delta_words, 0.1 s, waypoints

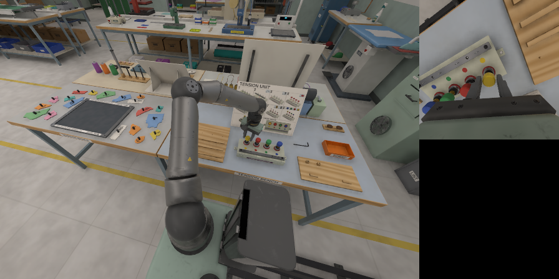R 226 642 554, 0 100 0, -79 0 61, 34. Base. Camera 735, 0 77 64, 100 0 0

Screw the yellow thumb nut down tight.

R up 70 tipaway 0 B499500500
